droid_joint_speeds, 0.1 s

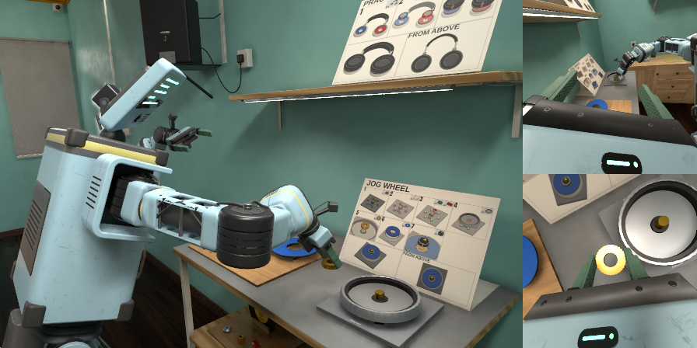R joints 89 82 -77 119 -125 65 58, 493 -446 109, 53 -14 -84, -24 -97 1, 50. L joints 75 52 -27 126 115 -46 142, 409 103 418, 19 -98 -7, -92 -15 -36, 110. Torso joints 459. Base. Camera -220 -1069 538, 60 78 -19, 78 -62 -5

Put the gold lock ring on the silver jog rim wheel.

[-0.13, 0.20, 0.04, -0.43, 0.14, -0.28, -0.21, 0.64, 0.00, 0.00, 0.00, -0.01, 0.00, 0.00, 0.00, 0.00, 0.000, 0.000, 0.000, 0.00]
